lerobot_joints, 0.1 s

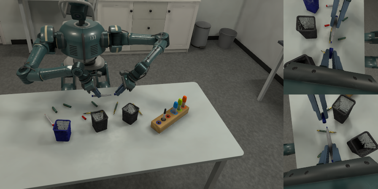R joints 77 20 -72 99 -93 77 -13, 431 64 144, 1 49 -87, 100 0 1, 12. L joints 115 62 -121 110 132 -55 120, 427 177 144, 0 -62 -79, -100 0 1, 11. Torso joints 251. Base. Camera 1542 -18 1045, -75 23 -62, 23 97 9
{"right_j1.pos": 77.4, "right_j2.pos": 19.7, "right_j3.pos": -71.5, "right_j4.pos": 99.4, "right_j5.pos": -93.4, "right_j6.pos": 77.0, "right_j7.pos": -13.4, "right_grip.pos": 11, "left_j1.pos": 115.3, "left_j2.pos": 61.8, "left_j3.pos": -121.1, "left_j4.pos": 109.5, "left_j5.pos": 131.5, "left_j6.pos": -54.8, "left_j7.pos": 120.2, "left_grip.pos": 10, "t1.pos": 251.4, "forward.pos": 0.0, "left.pos": 0.0, "turn_left.pos": 0.0}

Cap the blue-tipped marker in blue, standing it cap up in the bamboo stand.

{"right_j1.pos": 77.5, "right_j2.pos": 19.2, "right_j3.pos": -71.6, "right_j4.pos": 99.3, "right_j5.pos": -93.5, "right_j6.pos": 76.9, "right_j7.pos": -13.0, "right_grip.pos": 2, "left_j1.pos": 115.0, "left_j2.pos": 61.1, "left_j3.pos": -120.9, "left_j4.pos": 109.4, "left_j5.pos": 131.5, "left_j6.pos": -54.4, "left_j7.pos": 120.5, "left_grip.pos": 1, "t1.pos": 251.4, "forward.pos": 0.0, "left.pos": 0.0, "turn_left.pos": 0.0}
